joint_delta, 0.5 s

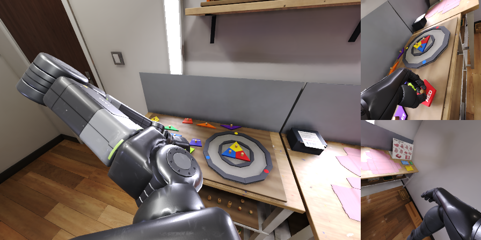R joints 19 128 27 92 125 -90 17, 312 -386 552, 0 0 -100, 100 0 0, 96, tips 15 -12 123, 21 106 124, 4 106 125, -13 107 122, -28 104 102. L joints 60 144 -115 134 29 -4 53, 92 501 53, 0 0 -100, -96 -27 0, 5, tips 15 -37 125, 24 -57 125, 6 -57 126, -10 -40 63, -21 -39 57. Torso joints 276. Base. Head 79 36. Camera 30 87 582, 12 80 -59, 98 -19 -5

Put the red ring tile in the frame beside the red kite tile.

L312431693491497619499495t500496499i500502499m500502499r500500499l500500500 B500500500
